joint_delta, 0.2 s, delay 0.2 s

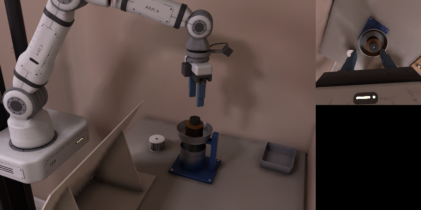R joints -14 25 83 0 71 157, 611 138 1086, 1 1 -100, 59 -80 0, 60. Torso joints 470. Base. Camera 846 -726 1499, -35 83 -44, 92 39 1

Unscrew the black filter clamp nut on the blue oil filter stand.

R500498496500506500500 T472 B500500500
